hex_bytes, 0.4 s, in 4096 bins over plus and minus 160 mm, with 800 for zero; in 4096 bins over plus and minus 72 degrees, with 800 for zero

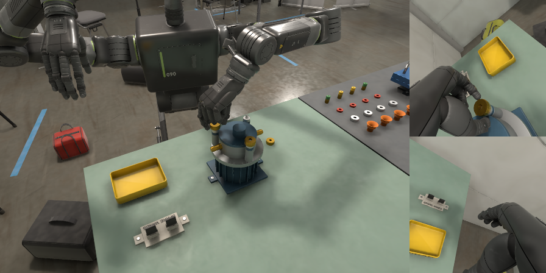R -299 288 558, 0 100 0, 17 0 -99, 96, tips 15 -12 123, 21 106 124, 4 106 125, -13 107 122, -28 104 102. L 7 436 566, 1 100 0, 90 -1 43, 20, tips 14 -22 125, 15 -71 125, 7 -44 66, -10 -41 59, -22 -40 53. Base. Camera 1417, -3 65 76, 100 5 0

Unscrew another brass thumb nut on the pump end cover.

7FA7FD8008008008000008008008008008008008008008008008008008008008007FB7F98018088068FCCB580080080080080080080080883B8018178257F7806812800800800
